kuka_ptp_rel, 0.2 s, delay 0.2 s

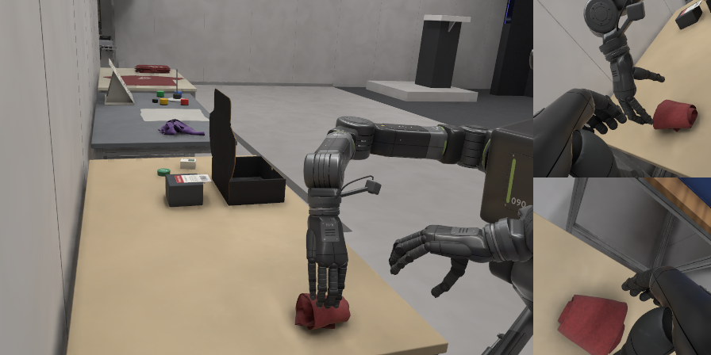R joints 99 26 -94 68 102 -73 -28, 581 -122 103, -12 -31 -94, 34 88 -33, 96, tips 15 -10 124, 21 103 125, 4 103 125, -13 104 122, -27 99 105. L joints 61 35 -39 106 74 -63 -7, 528 53 187, 20 -34 -92, -47 79 -40, 60, tips 15 -9 124, 21 -85 126, 4 -84 125, -12 -85 121, -27 -86 110. Torso joints 232. Base. Camera 1162 541 594, -51 -80 -31, -85 52 5

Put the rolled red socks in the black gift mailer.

R: PTP_REL {A1 -3.20, A2 4.52, A3 2.90, A4 2.86, A5 2.26, A6 4.58, A7 -3.16}
L: PTP_REL {A1 0.00, A2 -0.01, A3 0.00, A4 -0.06, A5 0.02, A6 0.01, A7 -0.04}
L: GRIP(60.0)
